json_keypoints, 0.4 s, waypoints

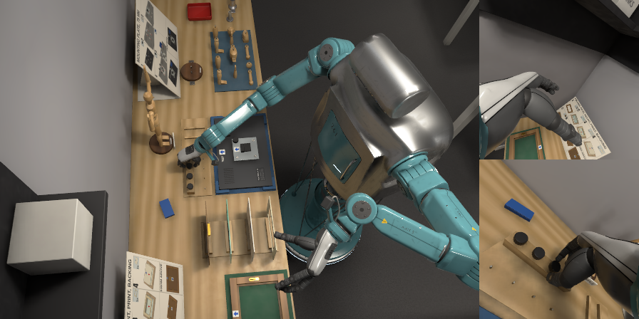R 578 -271 49, -1 0 -100, 96 -29 -1, 18, tips 15 24 124, 16 69 125, 6 43 74. L 510 310 609, 79 -37 -49, -37 -92 11, 96, tips 15 12 123, 21 -106 124, 4 -106 125. Base. Camera 705 472 1591, -19 -40 -90, -92 38 3
{"right": {"points": [578.3, -271.0, 169.2, 559.7, -265.0, 49.3, 595.7, -276.1, 49.1], "thumb": [15.2, 23.8, 124.3], "index": [15.7, 69.5, 125.3], "middle": [6.1, 43.5, 74.5]}, "left": {"points": [415.5, 354.1, 667.6, 488.7, 256.0, 614.8, 531.3, 363.2, 602.2], "thumb": [15.2, 12.0, 123.1], "index": [21.2, -105.6, 124.2], "middle": [4.1, -106.2, 125.3]}, "base": [0.0, 0.0, 0.000]}

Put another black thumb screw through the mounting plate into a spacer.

{"right": {"points": [578.4, -271.1, 169.2, 564.0, -266.4, 49.3, 591.4, -274.8, 49.1], "thumb": [15.3, 30.4, 124.3], "index": [15.8, 63.0, 125.3], "middle": [6.0, 43.6, 74.7]}, "left": {"points": [415.6, 354.1, 667.8, 488.8, 256.1, 614.8, 531.2, 363.2, 602.1]}}
